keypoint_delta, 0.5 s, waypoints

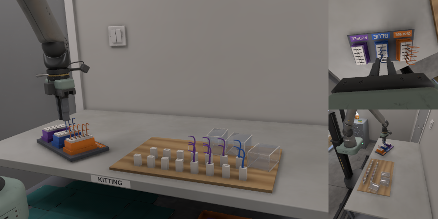R -330 252 1021, 1 100 -1, 66 -2 -75, 19. Base. Camera 359, -1 23 97, 100 5 0

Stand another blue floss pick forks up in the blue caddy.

R500514500503500497497500503
